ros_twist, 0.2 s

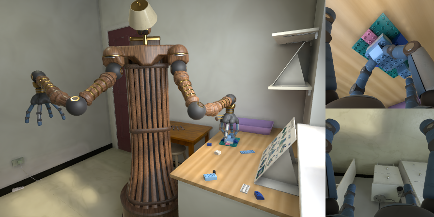R 230 -702 285, 0 0 -100, 98 17 0, 195, tips 0 -110 179, 109 0 179, 0 109 179, -109 0 179. L 198 604 67, 0 0 -100, -59 -81 0, 25, tips 0 22 177, 116 0 177, 0 -23 177, -119 0 176. Base. Camera 1487 -11 566, -98 8 -20, 9 100 -4

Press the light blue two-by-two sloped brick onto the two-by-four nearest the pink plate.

right_twist: {linear: {x: 0.000, y: 0.000, z: 0.000}, angular: {x: 0.00, y: 0.00, z: 0.00}}
right_gripper: {position: 0.195}
right_thumb: {thumb_x: 0.000, thumb_y: 0.000, thumb_z: 0.000}
right_index: {index_x: 0.000, index_y: 0.000, index_z: 0.000}
right_middle: {middle_x: 0.000, middle_y: 0.000, middle_z: 0.000}
right_ring: {ring_x: 0.000, ring_y: 0.000, ring_z: 0.000}
left_twist: {linear: {x: 0.004, y: 0.002, z: 0.011}, angular: {x: 0.00, y: 0.00, z: 0.00}}
left_gripper: {position: 0.010}
left_thumb: {thumb_x: 0.000, thumb_y: 0.052, thumb_z: 0.033}
left_index: {index_x: 0.000, index_y: 0.000, index_z: 0.000}
left_middle: {middle_x: -0.001, middle_y: -0.075, middle_z: 0.057}
left_ring: {ring_x: 0.000, ring_y: 0.000, ring_z: 0.000}
cmd_vel: {linear: {x: 0.000, y: 0.000}, angular: {z: 0.00}}
